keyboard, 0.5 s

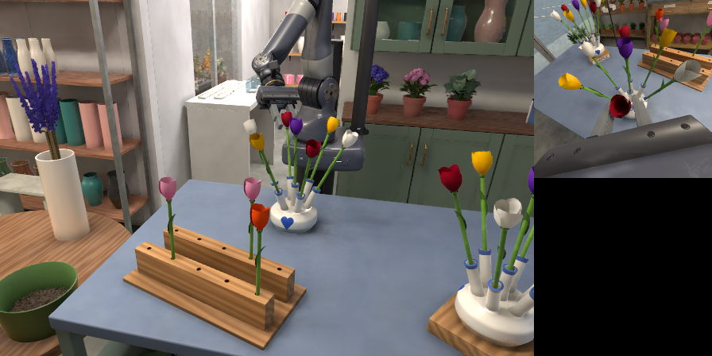R 58 275 982, 26 56 -79, -93 -8 -36, 33. Base. Camera 516, 1 41 91, 100 -2 0

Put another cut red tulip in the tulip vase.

> r1 z15
